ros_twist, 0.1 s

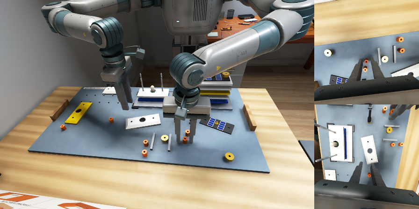R 601 -234 959, -1 1 -100, 100 -9 -1, 31. L 696 -14 891, 0 -1 -100, 1 -100 1, 31. Base. Camera 1049 -15 1344, -75 -17 -64, -15 98 -9

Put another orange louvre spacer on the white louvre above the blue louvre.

right_twist: {linear: {x: 0.030, y: -0.167, z: -0.075}, angular: {x: 0.02, y: -0.01, z: -0.10}}
right_gripper: {position: 0.031}
left_twist: {linear: {x: 0.000, y: 0.000, z: 0.000}, angular: {x: 0.00, y: 0.00, z: 0.00}}
left_gripper: {position: 0.031}
cmd_vel: {linear: {x: 0.000, y: 0.000}, angular: {z: 0.00}}
